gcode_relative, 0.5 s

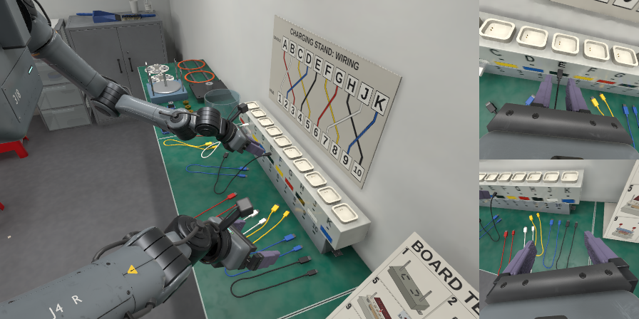R 460 -314 196, 72 27 -64, 35 -94 0, 94. L 624 59 143, 77 0 -64, 1 -100 0, 30. Base. Camera 294 -663 713, 27 74 -61, 94 -34 1

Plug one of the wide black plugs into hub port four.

T2 G91 G1 X-75.3 Y63.0 Z8.7 A-0.2 B0.1 C4.7 S29.5
